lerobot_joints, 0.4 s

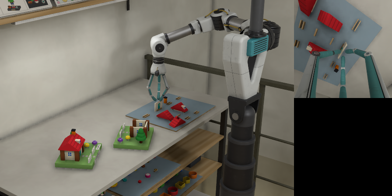R joints 92 30 -112 80 -85 70 -136, 571 -96 72, 0 0 -100, 100 9 0, 17, tips 0 -15 199, 13 8 199, -13 8 199. Torso joints 401. Base. Camera -922 1676 1001, 62 -69 -37, -75 -66 0
{"j1.pos": 92.5, "j2.pos": 29.7, "j3.pos": -111.8, "j4.pos": 79.9, "j5.pos": -85.0, "j6.pos": 69.5, "j7.pos": -136.0, "grip.pos": 10, "thumb_x.pos": 0.0, "thumb_y.pos": -14.9, "thumb_z.pos": 198.9, "index_x.pos": 13.1, "index_y.pos": 7.8, "index_z.pos": 199.4, "middle_x.pos": -13.0, "middle_y.pos": 7.6, "middle_z.pos": 199.3, "t1.pos": 400.6, "forward.pos": 0.0, "left.pos": 0.0, "turn_left.pos": 0.0}

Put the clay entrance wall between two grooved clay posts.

{"j1.pos": 90.9, "j2.pos": 29.2, "j3.pos": -112.1, "j4.pos": 78.9, "j5.pos": -85.8, "j6.pos": 68.3, "j7.pos": -136.1, "grip.pos": 15, "thumb_x.pos": 0.0, "thumb_y.pos": -18.4, "thumb_z.pos": 198.9, "index_x.pos": 17.1, "index_y.pos": 9.8, "index_z.pos": 199.4, "middle_x.pos": -17.0, "middle_y.pos": 9.6, "middle_z.pos": 199.3, "t1.pos": 400.6, "forward.pos": 0.0, "left.pos": -0.2, "turn_left.pos": 0.0}
